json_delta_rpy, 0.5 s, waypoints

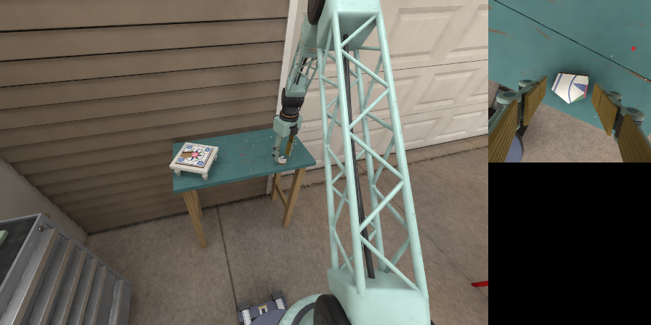R 818 -231 53, 0 0 -100, 32 -95 0, 77. Camera 60 189 800, 70 -18 -69, -26 -97 0

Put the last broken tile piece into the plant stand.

{"arm": {"position": {"x": -0.3, "y": -0.1, "z": -19.3}, "rotation": {"roll": 0.0, "pitch": -0.1, "yaw": 0.0}}}
